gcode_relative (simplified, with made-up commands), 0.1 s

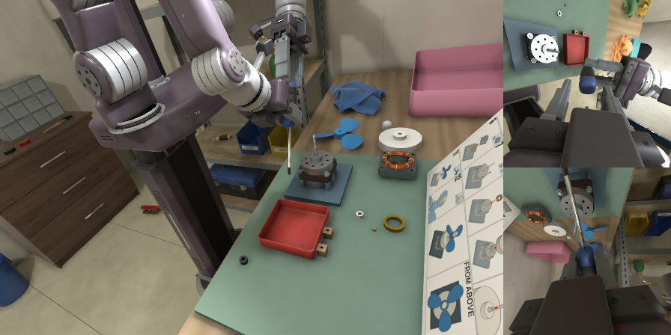R 361 -57 228, 14 67 -73, -98 1 -17, 29. L 348 9 290, 12 -71 -70, -13 -71 69, 52. Base. Camera 584 -545 497, -49 66 -57, 87 43 -24

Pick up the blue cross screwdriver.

T1 G91 G1 X0.0 Y0.0 Z0.0 A0.0 B0.0 C0.0 S0.0
T2 G91 G1 X1.5 Y-10.3 Z-9.6
